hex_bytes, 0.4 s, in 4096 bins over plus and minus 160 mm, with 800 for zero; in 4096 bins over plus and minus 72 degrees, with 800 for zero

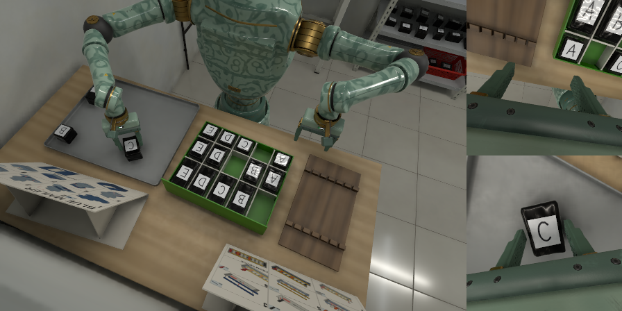R -336 825 502, 6 98 -19, -95 -1 -32, 61. L 281 700 450, 1 100 0, -93 1 37, 89. Base. Camera 880, 4 87 49, 100 -4 0

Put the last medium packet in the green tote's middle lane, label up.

7FB7FD806800800800855800800800800800800319800800800
